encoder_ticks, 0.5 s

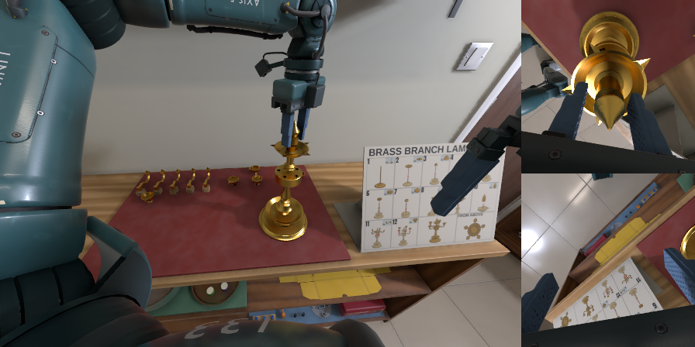R joints 139 43 -100 115 -48 97 -109, 319 -149 343, 0 0 -100, 0 100 0, 110. L joints 139 23 -126 85 -45 85 116, 470 130 312, -1 0 -100, 94 -33 -1, 42. Torso joints 345. Base. Head 26 37. Camera 107 38 487, 72 35 -60, 44 -90 0
3630,2533,909,3351,1505,3152,812,110,3626,2307,618,3013,1536,3021,3373,42,345,0,0,2048,2342,2471

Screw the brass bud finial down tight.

3630,2533,909,3352,1504,3151,812,110,3642,2295,588,3012,1558,3004,3753,4,346,0,0,2048,2342,2471
